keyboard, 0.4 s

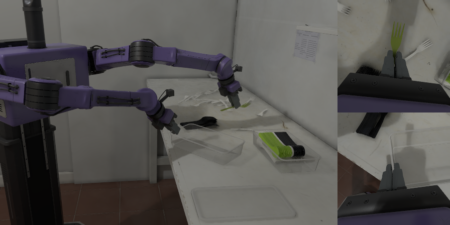R 35 456 1123, 53 71 45, 74 -14 -66, 5. L 306 407 1314, 41 88 23, 50 -1 -86, 8. Camera 1362, 1 32 95, 100 -2 0

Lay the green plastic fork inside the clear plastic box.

L> a33 r12 s67 e24 x1
